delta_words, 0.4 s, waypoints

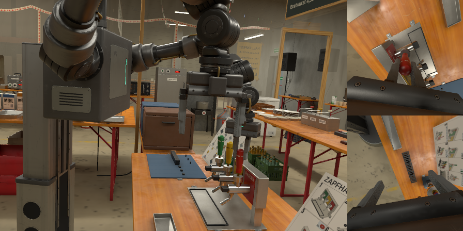R 86 118 622, 0 100 0, 100 0 8, 110. L 251 272 998, 0 100 0, -86 0 52, 26. Base. Camera 1287, 1 15 99, 100 -7 0

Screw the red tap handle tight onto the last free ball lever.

R right 0 L right 0 open 15 B500500500
